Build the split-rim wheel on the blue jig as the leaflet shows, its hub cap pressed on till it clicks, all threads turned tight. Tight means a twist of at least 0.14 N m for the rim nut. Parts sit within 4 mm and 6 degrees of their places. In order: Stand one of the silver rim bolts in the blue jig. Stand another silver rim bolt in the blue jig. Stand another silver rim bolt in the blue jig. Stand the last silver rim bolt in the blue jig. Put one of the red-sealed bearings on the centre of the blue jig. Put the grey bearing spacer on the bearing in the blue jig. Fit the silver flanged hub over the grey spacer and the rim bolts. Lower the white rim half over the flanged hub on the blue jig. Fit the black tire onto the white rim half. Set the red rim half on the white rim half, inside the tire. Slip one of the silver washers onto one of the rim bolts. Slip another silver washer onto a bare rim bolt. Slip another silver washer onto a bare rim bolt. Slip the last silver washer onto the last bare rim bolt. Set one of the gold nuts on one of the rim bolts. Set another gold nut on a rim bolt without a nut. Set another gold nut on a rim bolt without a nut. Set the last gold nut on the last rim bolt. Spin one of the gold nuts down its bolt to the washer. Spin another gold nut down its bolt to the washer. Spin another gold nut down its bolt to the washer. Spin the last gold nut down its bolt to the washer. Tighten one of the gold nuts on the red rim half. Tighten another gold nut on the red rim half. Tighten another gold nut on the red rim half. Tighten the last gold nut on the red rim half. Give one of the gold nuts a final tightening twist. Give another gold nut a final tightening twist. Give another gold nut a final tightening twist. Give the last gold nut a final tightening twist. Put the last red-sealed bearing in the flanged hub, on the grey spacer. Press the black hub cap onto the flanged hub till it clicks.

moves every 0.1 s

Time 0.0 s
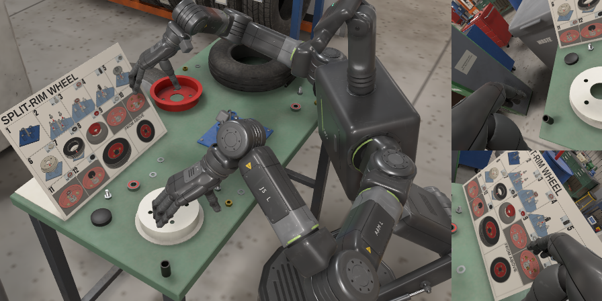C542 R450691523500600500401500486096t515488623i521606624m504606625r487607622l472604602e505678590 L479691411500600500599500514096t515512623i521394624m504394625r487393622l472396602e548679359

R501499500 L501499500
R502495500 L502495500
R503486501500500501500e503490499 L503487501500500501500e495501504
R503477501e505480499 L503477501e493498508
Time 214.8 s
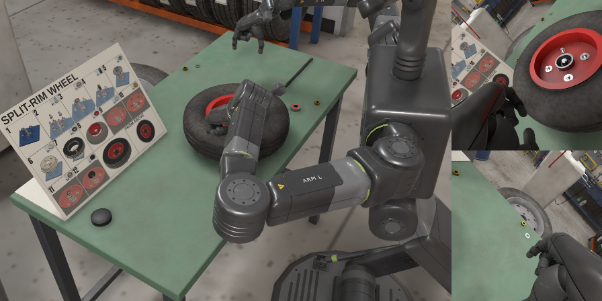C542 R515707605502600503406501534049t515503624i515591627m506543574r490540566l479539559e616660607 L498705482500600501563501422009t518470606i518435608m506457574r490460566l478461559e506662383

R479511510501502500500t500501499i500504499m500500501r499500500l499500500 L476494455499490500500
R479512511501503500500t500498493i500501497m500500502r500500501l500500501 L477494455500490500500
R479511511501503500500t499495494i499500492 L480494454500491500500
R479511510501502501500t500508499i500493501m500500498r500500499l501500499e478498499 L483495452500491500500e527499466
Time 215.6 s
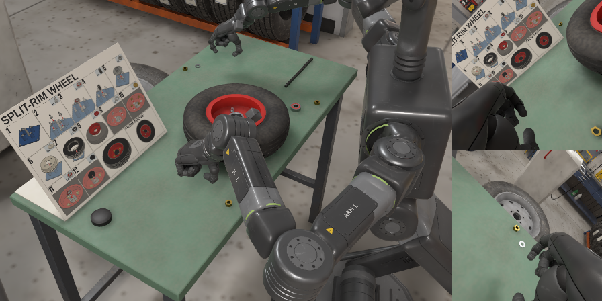C542 R497717615503600504408501540037t515512613i515583617m506543574r490540566l479539560e596655605 L483701443500600500581500442009t518470606i518435608m506457574r490460566l478461559e528662354

R479512511502502500500t501505493i500496492 L495495450500491500500
R479511511502503500500t501505494i501496492 L499495449500490500500
R479511510t500504497i501496495 L502495449499490500500
R479511511501503501500t500505499i501495498 L505494449499490500500
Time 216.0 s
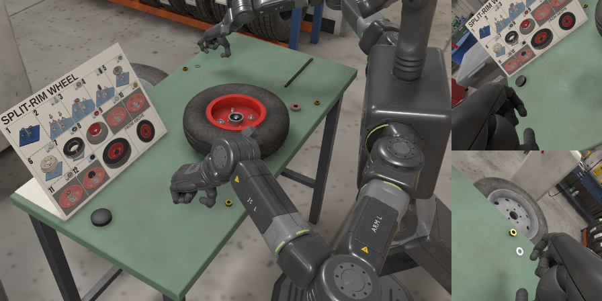C542 R488723620504600506410501543029t516517607i516578608m506543574r490540566l479539560e585655603 L482699422500600500589500454009t518470606i518435608m506457574r490460566l478461559e544664343

R479511511501503501500t500505500i500495500 L507493450500489500500
R479511511501503500500i500495500 L508494450500489500500
R479511511501502500500t501502500i501495500 L508494450500490500500
R479511511502502500500t501502500i501495500 L508495454500491500500
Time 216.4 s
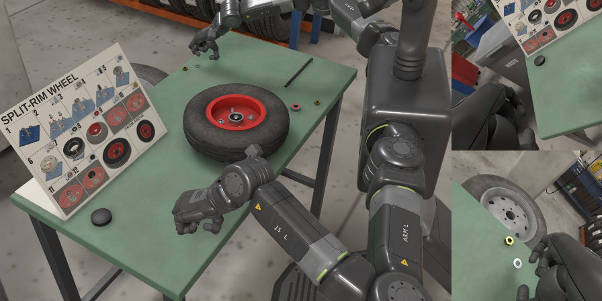C542 R479728624504600507412500547021t516522607i517572607m506543574r490540566l479539560e573658599 L485697401499600500595501468009t518470606i518435608m506457574r490460566l478461559e562665337

R480511511502502500500i500496500 L507495462500492499500
R486507508501502500500t500502500 L504496475499494499500e514505497
R494503504t500503500
Rt500503499i501495499m500500499r500500498l500500499 L501499498
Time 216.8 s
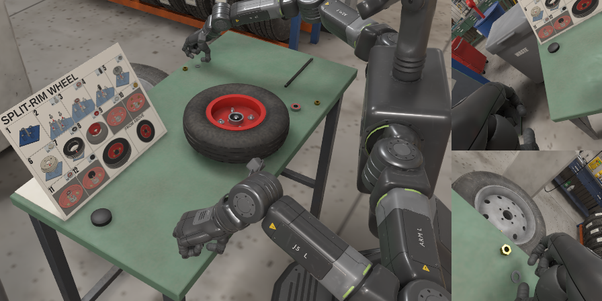C542 R473732627505600508413500549016t517524607i517568607m506543574r490540566l479539560e566662595 L486695389500600500597500476009t518470606i518435608m506457574r490460566l478461559e569667336

Rt500501500i500499500m500500501r500500499l501500500
Rt500502499i500497499m500500499l500500499
Rt500500501i499502501m500500501r500500501l500500501
hold
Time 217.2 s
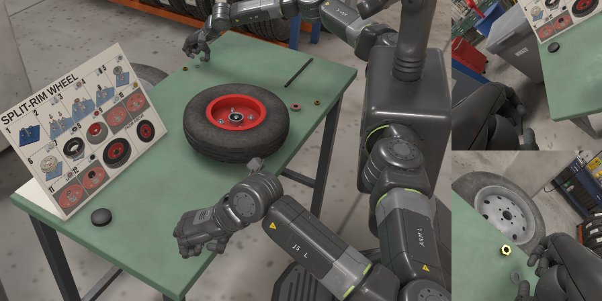C542 R473731627504600508413500549013t517527606i517566607m506543574r490540566l478539560e566662595 L486695389500600500597500476009t518470606i518435608m506457574r490460566l478461559e569667336

R500499501 L501499502
R501499502i500501500
hold
hold
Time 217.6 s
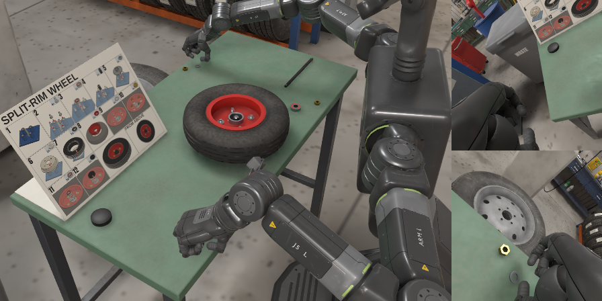C542 R473731628504600508413500549014t517527607i517568608m506543575r490540566l478539560e566662595 L487695390500600500597500476009t518470606i518435608m506457574r490460566l478461559e569667336

hold
R501510499
R501520499
R500520499
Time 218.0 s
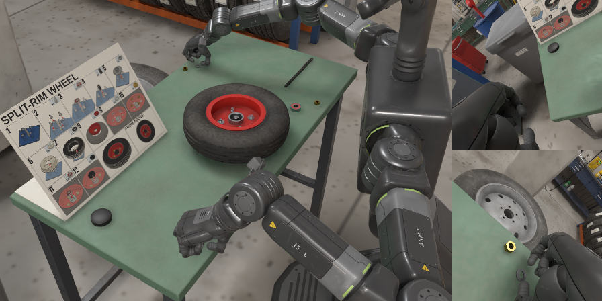C542 R473737628505600508413500549014t517527607i517568608m506543575r490540566l478539560e565664595 L487695390500600500597500476009t518470606i518435608m506457574r490460566l478461559e569667336

R500512500500500501500
hold
R502501500t500500499
R501501500
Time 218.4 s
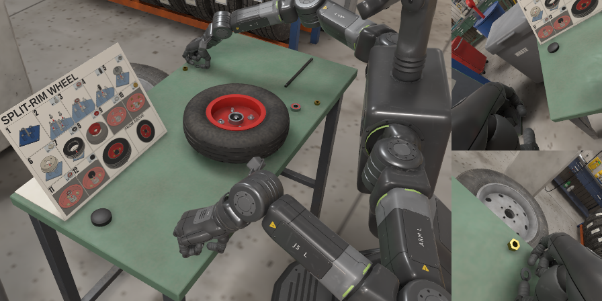C542 R473739627504600508413499549014t517527606i517568607m506543575r490540566l478539560e565665595 L487695390500600500597500476009t518470606i518435608m506457574r490460566l478461559e569667336

Rt501505500i501495501
hold
hold
Ri500497500
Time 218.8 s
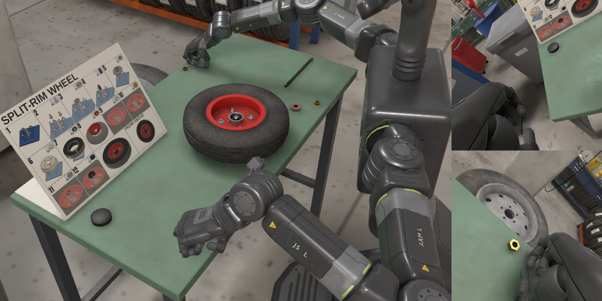C542 R472739628503600508413499549007t518531607i518563608m506543575r490540566l478539560e565666595 L487695390500600500597500476009t518470606i518435608m506457574r490460566l478461559e569667336

hold
Ri499500500
Rt500503498i501495498m500500498r500500499l500500498
Rt501509495i502490495m500500497r500500497l501500497
Rt501511494i502487494m500500497
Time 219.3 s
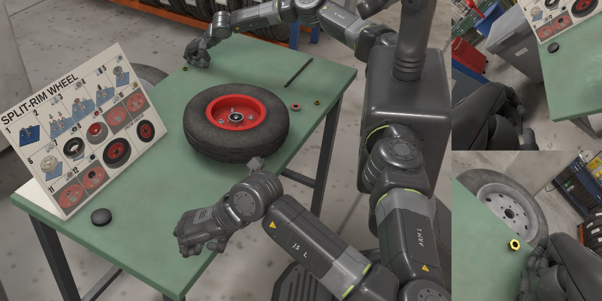C542 R472739627504600508413499549006t518531606i518562607m506543573r490540566l478539559e565666595 L487695390500600500597500476009t518470606i518435608m506457574r490460566l478461559e569667336

Rt501510495i502489495m500500497r500500497l501501497
Rm500500497r500500497
Rt501510496i502489496m500500497r500500497l501500498
Rt500509496i501490496m500500497r500500497l500500498
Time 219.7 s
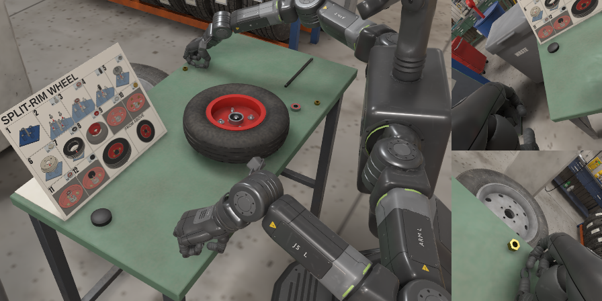C542 R472739628503600508413499549006t518531606i519561607m506543569r490540561l479540555e565666595 L487695390500600500597500476009t518470606i518435608m506457574r490460566l478461559e569667336

R502498499t501508496i501491496m500500497l500500498
R504486493500498499500t501507497i501493497m500500497r500501497l500500498
R506473485500496500500t500506497m500500497l500501498e512478506
R510469470501493500500t500505497i501494497r500501498e520473508
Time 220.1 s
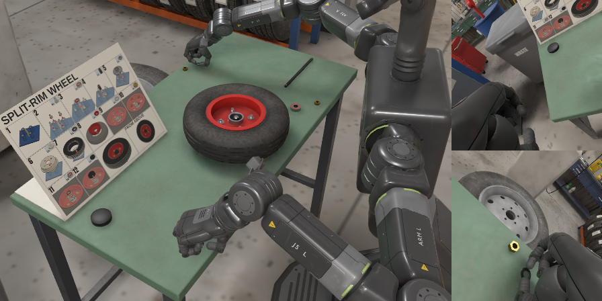C542 R474734625504600508411500546006t518531607i518561608m506543565r490541558l479540553e567661596 L486695390500600500597500476009t518470606i518435608m506457574r490460566l478461559e569667336

R515474457502491500500i501495498m500501498r500501499l500501499e524478510
R517479451502489499500t500504498r500501499l500501499
R517481451502489499500m500501499r499501499
R517480451502489499500t500503498r499502499e520495508
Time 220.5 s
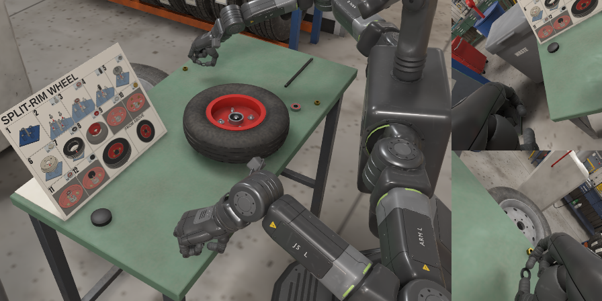C542 R479725608503599512406498535006t518531607i518561608m506544563r490541557l478541551e577654600 L487695390500600500597500476009t518470606i518435608m506457574r490460566l478461559e569667336

R517480451502489499500i500496498e517498506
R517480451502488499500m500500501r500501501l501500501e511495503
R517479450502488499500t500502498r500500501
R517480450502488499500i501496498m500500502
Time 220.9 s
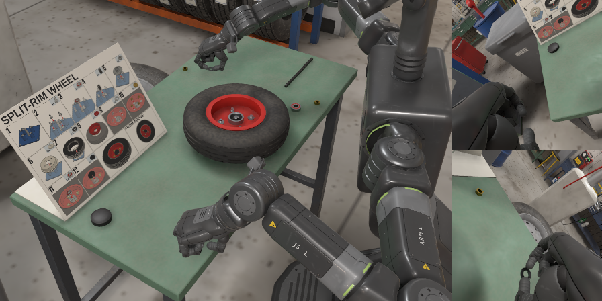C542 R486717588501599516402498519007t518531607i518561608m506545563r490543557l478542552e583651602 L487695390500600500597500476009t518470606i518435608m506457574r490460566l478461559e569666336

R517480451502489499500r500499501
R516480451502489499500
R516480451502489499500
R517480451501488499500e495483494
